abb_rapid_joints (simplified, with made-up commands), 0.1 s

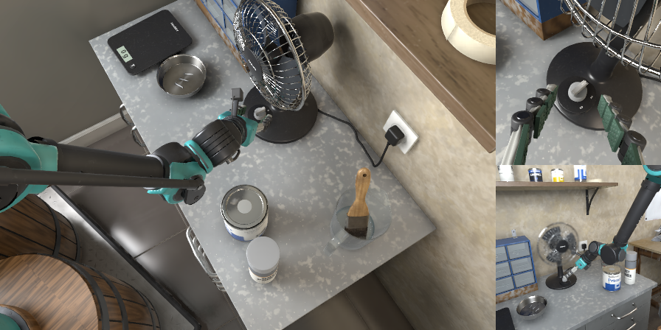R joints -82 45 152 24 49 -34, 242 729 90, -21 69 -70, 96 29 0, 58. Camera 598 335 987, -28 28 -92, 76 65 -3
MoveAbsJ [-81.8,44.6,152.0,23.9,49.4,-34.0], v10, fine, tool0;
g_MoveTo 58.4;

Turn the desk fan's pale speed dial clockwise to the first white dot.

MoveAbsJ [-82.4,47.3,152.0,23.3,49.1,-33.3], v150, fine, tool0;
